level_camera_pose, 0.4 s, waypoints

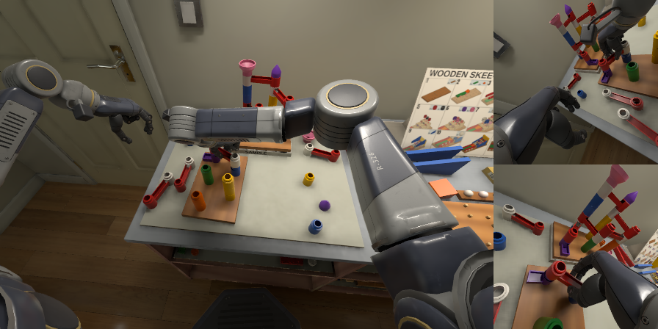R -73 481 430, 0 100 3, 58 -2 81, 15, tips 16 34 123, 23 64 125, 7 63 124, -11 43 56, -22 42 51. L -319 407 436, 0 100 0, -67 0 -74, 44, tips 14 -17 124, 23 -76 125, 6 -76 125, -10 -41 66, -21 -40 59. Base. Camera 1399, 0 78 62, 100 0 0
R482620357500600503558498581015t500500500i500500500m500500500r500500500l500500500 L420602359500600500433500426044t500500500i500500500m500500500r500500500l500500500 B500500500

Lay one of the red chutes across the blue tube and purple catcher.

R482624357500600503558497582000t501522491i499489497m499487494l501499500 Ll500500499
